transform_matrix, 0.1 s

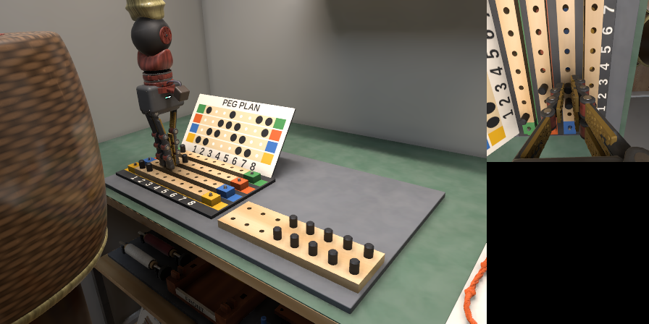R 422 -39 61, 0 0 -100, -97 26 0, 11. Camera -222 -579 386, 81 43 -39, 45 -89 -6
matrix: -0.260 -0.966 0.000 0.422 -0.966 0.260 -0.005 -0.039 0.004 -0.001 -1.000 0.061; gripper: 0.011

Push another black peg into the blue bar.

matrix: -0.262 -0.965 -0.003 0.422 -0.965 0.262 -0.005 -0.040 0.006 0.002 -1.000 0.059; gripper: 0.026
